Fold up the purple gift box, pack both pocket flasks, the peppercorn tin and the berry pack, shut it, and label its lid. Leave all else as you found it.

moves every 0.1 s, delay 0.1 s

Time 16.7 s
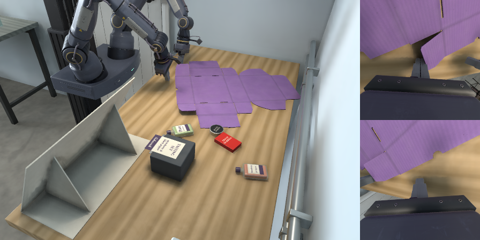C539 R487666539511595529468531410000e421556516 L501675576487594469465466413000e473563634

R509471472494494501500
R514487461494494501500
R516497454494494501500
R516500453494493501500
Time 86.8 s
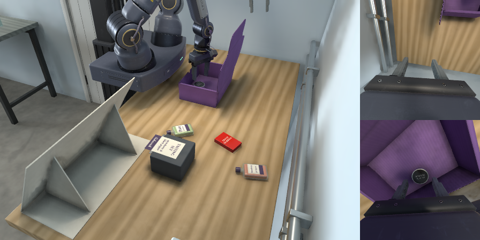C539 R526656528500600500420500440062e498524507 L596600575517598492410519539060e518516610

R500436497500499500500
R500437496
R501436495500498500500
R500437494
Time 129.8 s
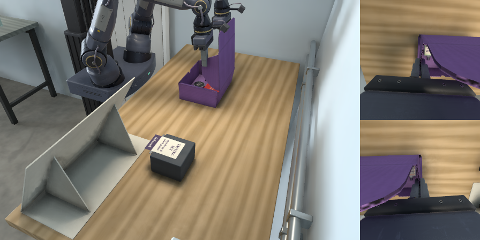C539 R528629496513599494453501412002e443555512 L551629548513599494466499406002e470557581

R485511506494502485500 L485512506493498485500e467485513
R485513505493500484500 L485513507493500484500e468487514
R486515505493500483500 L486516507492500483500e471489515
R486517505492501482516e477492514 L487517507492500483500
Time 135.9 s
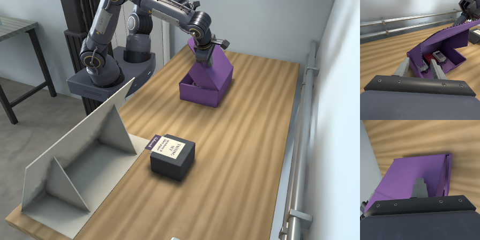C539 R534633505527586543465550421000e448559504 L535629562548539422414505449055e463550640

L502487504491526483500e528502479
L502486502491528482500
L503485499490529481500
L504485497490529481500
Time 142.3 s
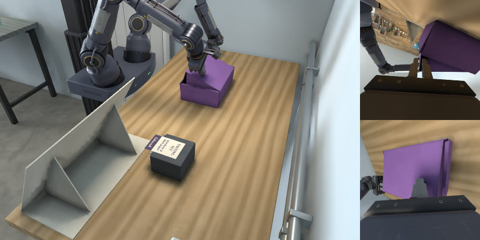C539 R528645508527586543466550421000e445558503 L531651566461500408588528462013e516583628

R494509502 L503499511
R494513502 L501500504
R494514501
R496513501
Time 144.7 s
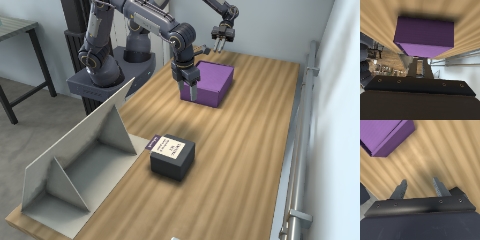C539 R507640452510599509566501425083e439561489 L547643558466553422592500460013e504567619

R485498448486472496500
R483499450487475496500
R480501451489479497500
R477502453493488498500
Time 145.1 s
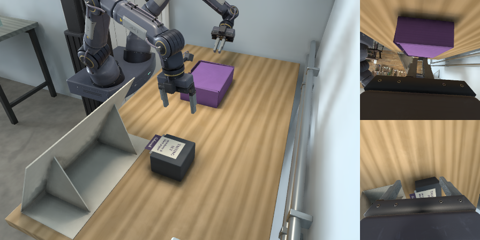C539 R500640429514599495589485456100e435562483 L547643558466553422592500460013e504567619

R473502454497496499500e498510484
R471504456e500512483
R473504461500500500500
R482502476
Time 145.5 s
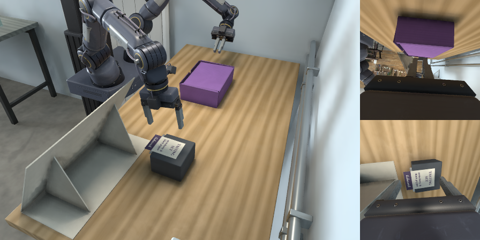C539 R488642410515599494590484460100e433567475 L547643557466553422592500460013e504567619

R494500494
R500499501
hold
hold
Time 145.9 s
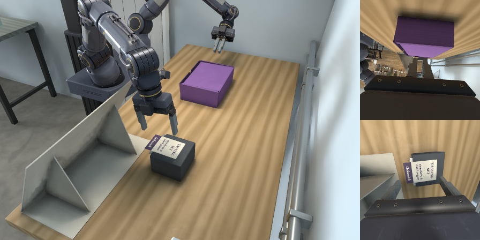C539 R486642408515599493590484460100e433568474 L547643557466553422592500460013e504567619

hold
R500517502
R500533502
R500535501
R500526500
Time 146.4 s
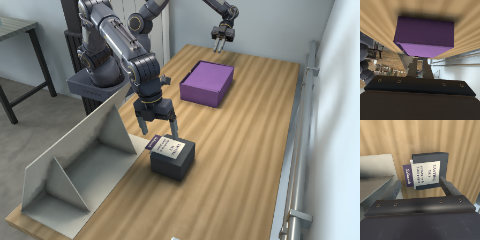C539 R487651408515599494590484460100e434570472 L547643557466553422592500460013e504567619

R500517500
R500509500
R504504499
R507501498
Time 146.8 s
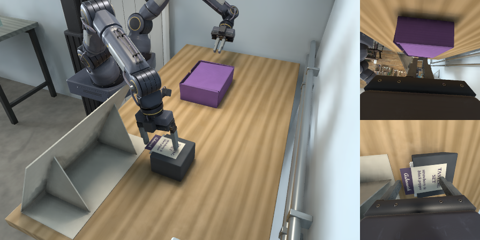C539 R487659408515599494590484460100e436572471 L547643557466553422592500460013e504567619

R507497498
R504494499500500500480
R506492498
R506493498499499499460
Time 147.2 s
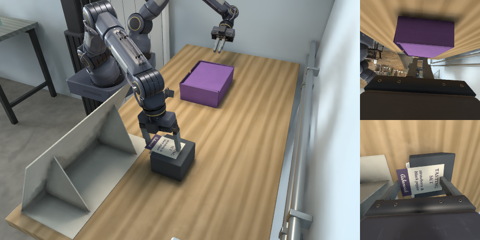C539 R489657407514599494590485460101e437574470 L547642557466553422592500460013e504567619

R503495499499499498460
R495496503500500499460
R491496504500500500460 L499499501
R490499505500500501460
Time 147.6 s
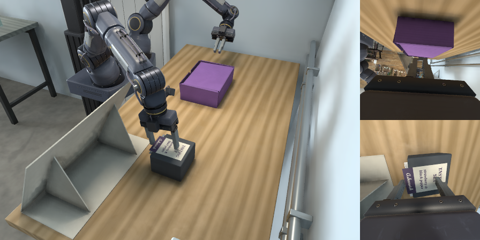C539 R489656407515599494590484460064e436572471 L547643557466553422592500460013e504567619

R489500505500500501460
R489499505500500501460
R489500505500500501460
R490500504
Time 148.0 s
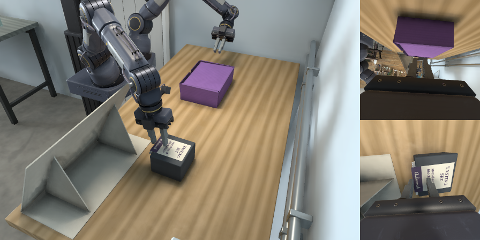C539 R485656409513599494591485460018e433570472 L547643557466553422592500460013e504567619

R491499504501500501500
R492498504501500502500
R495498502
R498499501
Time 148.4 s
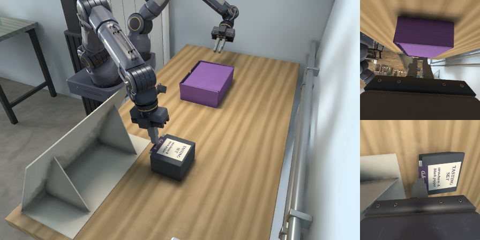C539 R481656410511599495591487460000e432569473 L547643557466553422592500460013e504567619

hold
hold
R504494499500500500540
R511490496500500501540
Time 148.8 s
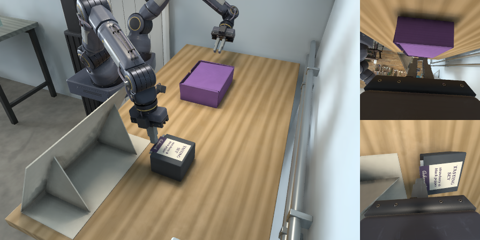C539 R482655410511599495591487460000e433569473 L547643557466553422592500460013e504567619

R520493492502500503540
R527499489503500506540
R529502487503500507540
R528502488503500506500
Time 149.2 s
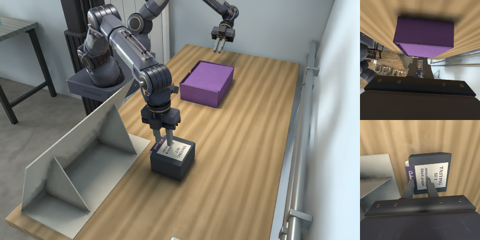C539 R493654405504600499591496460045e444581468 L547643557466553422592500460013e504567619

R517505493502501504500
R504509499
R499507501
R499505501
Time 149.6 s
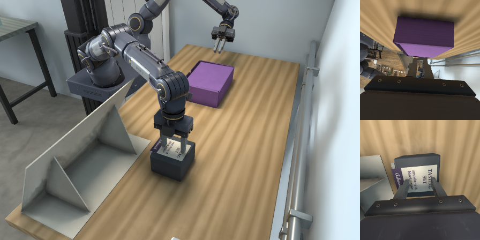C539 R497657403500600501591500459056e450590465 L547643557466553422592500460013e504567619

R500503501
hold
hold
R500501502500510500500
R500501503500521500500
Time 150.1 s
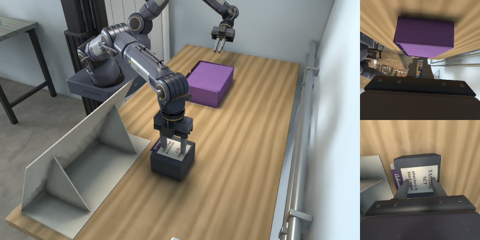C539 R497657403500600500590500457056e450590465 L547643558466553422592500460013e504567619

R500501504500526500500
R499501503500526500500
R500501504500526500500
R501501504500526500500
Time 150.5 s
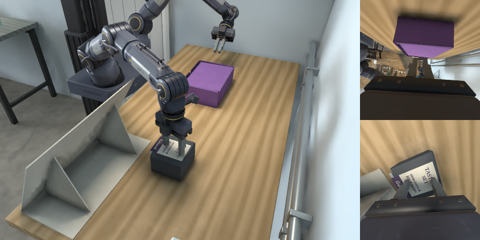C539 R497657404500600500568500426056e450589466 L547643557466553422592500460013e504567619

R500501503500525500500
R500501503500526500500
R498501502500526500500e506501504
R499501502500525500500
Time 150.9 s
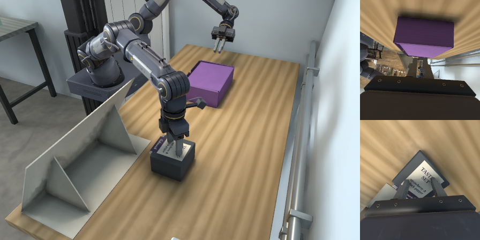C539 R498657405500600500530500405056e452588468 L547643558466553422592500460013e504567619

R499501502500526500500
R499501503500526500500
R500501503500526500500
R501501503500525500500
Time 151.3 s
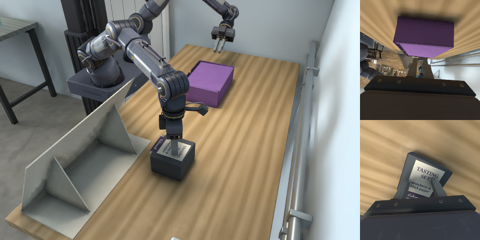C539 R498657406500600500496500400056e453587470 L547643557466553422592500460013e504567619

R500501503500526500500
R501501503500524499500
R499501502500514500500
hold
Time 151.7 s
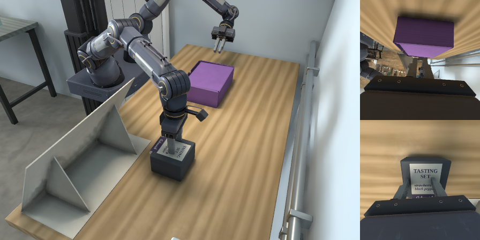C539 R499657407500600499461500408056e454587471 L547643558466553422592500460013e504567619

R498501502501501500500
hold
R498501502501500500531
R498499502
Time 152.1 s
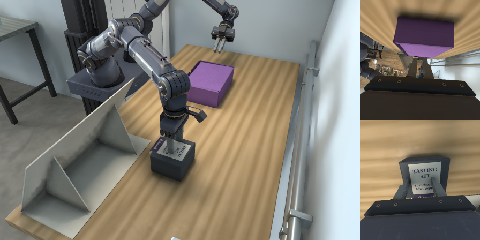C539 R499657407500600500459500409056e454587471 L547643558466553422592500460013e504567619

R497498501
R491497496
R486497491
R489498493
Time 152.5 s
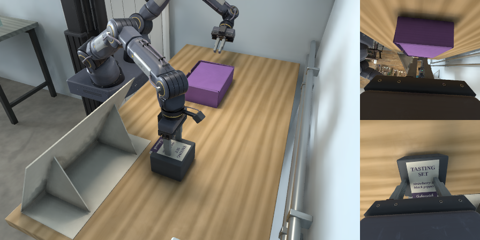C539 R495657405500600500459500409087e452586470 L547643557466553422592500460013e504567619

hold
R499501501
R500503502
R501502505
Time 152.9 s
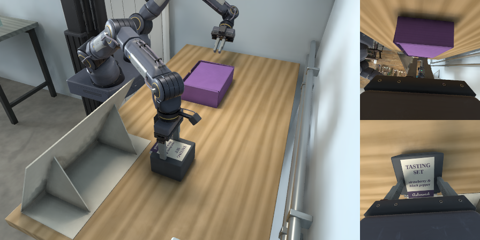C539 R494658405500600500459500409087e452586469 L547643558466553422592500460013e504567619

R503502508500500500496
R504502511
R504502512500500500491
R505502514
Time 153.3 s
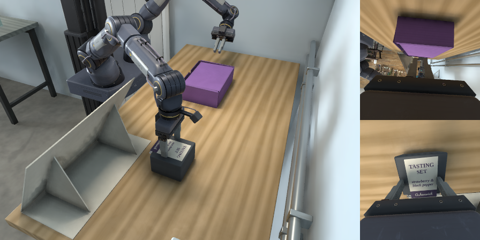C539 R495657407500600499459499409078e452584472 L547643557466553422592500460013e504567619

R506502514
R505502512
R504502509
R502502506
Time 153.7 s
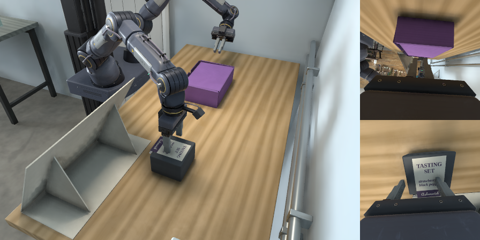C539 R497658411500600499459499409079e453582474 L547643557466553422592500460013e504567619

hold
R500502503
hold
R501500504
R502492507
R503484511500500500460
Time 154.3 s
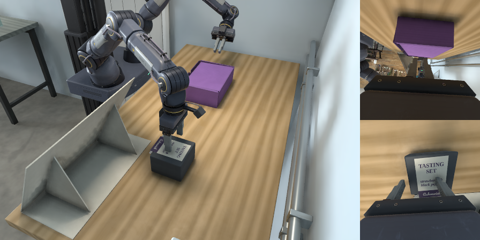C539 R498657413500600500459500409079e453581475 L547643557466553422592500460013e504567619

R501482512490498502460
R499487512481496504460
R499489512477495505500e505473543
R498489512476496506460
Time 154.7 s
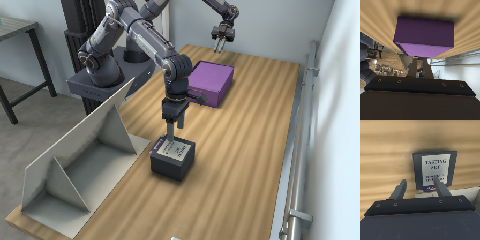C539 R499651417496598481463481409056e453570489 L547643558466553422592500460013e504567619

R498489512476496506471
R497490512476496506500
R494493513476495506500
R491496512476495506500
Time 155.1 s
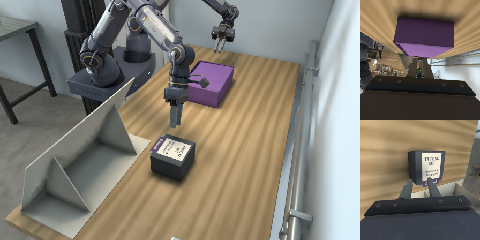C539 R498647422490584447472446420024e457564509 L547643558466553422592500460013e504567619

R489500510476496506500
R487503507476496506500
R485505504476495506500
R485505503477496506500
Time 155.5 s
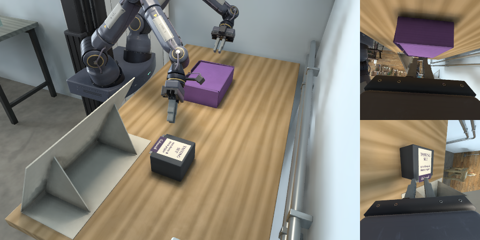C539 R493648426488558419484419444020e470574534 L547643558466553422592500460013e504567619

R485505502477496505500
R485506500476496505500e531589553
R487506497476496506500e523601540
R489507494478496506500e512604527
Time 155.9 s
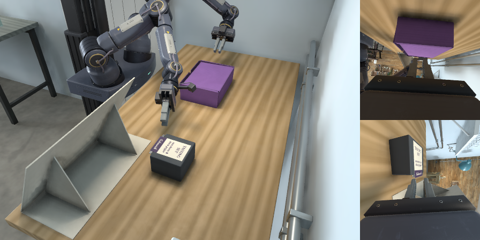C539 R487650427490525404494403475020e483611556 L547643558466553422592500460013e504567619

R490510491485497504500e505578508 Le501500497
R492511488494498501500
R495508491498499500500
hold
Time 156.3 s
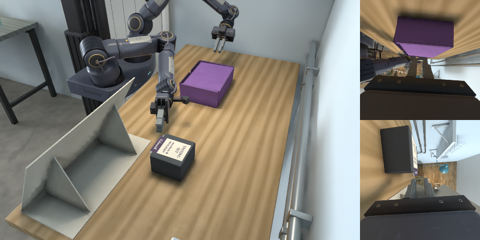C539 R483655422493507400500400493020e484635557 L547643558466553422592500460013e504567618

hold
hold
hold
R500499498
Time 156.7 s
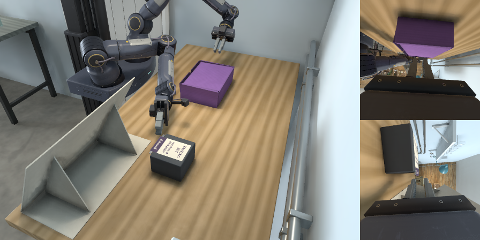C539 R483655423493506400500400494020e484636557 L547643558466553422592500460013e504567618

R500499495
R500500494
R501500496
R503499498
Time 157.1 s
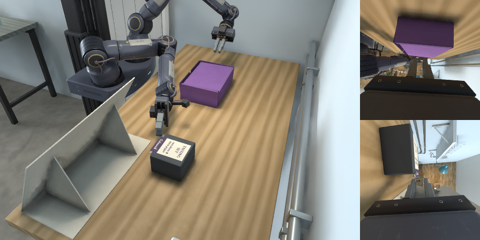C539 R484655421493507400500400493020e485635556 L547643558466553422592500460013e504567618

R503499499
R502500499
R502500499
R499500500500500500500
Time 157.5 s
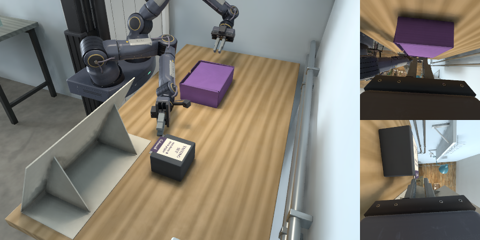C539 R485655420493507400500400493020e485634555 L547643558466553422592500460013e504567618

hold
hold
hold
hold
hold
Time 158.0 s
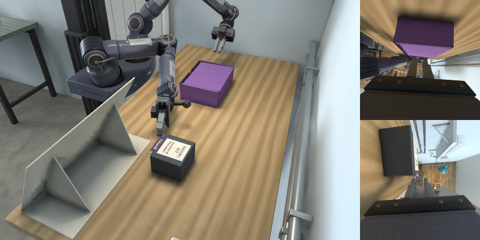C539 R485655420493507400500400493020e485634555 L547643558466553422592500460013e504567618

R498503500500499499493
R497507500501499499500
R496505497
R496502493
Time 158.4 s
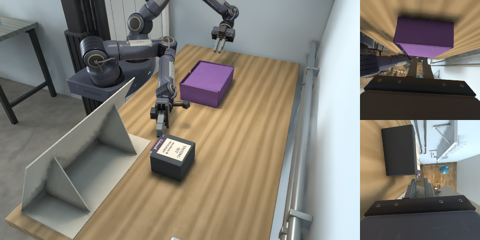C539 R484657420494507400499400493013e485637555 L547643558466553422592500460013e504567618

R495500490
R495500490
R497500494
hold
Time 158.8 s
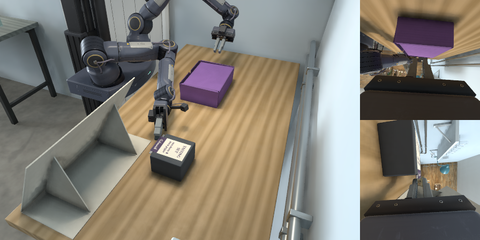C539 R483657416494507400499400493013e486640552 L547643558466553422592500460013e504567618

R499499500
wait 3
R499499500500500500487
hold
hold
R499500499
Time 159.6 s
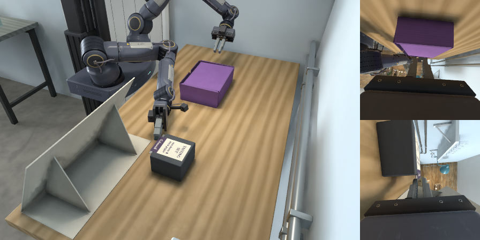C539 R483657416494507400499400493000e486640552 L547643558466553422592500460013e504567618

hold
hold
hold
hold
hold
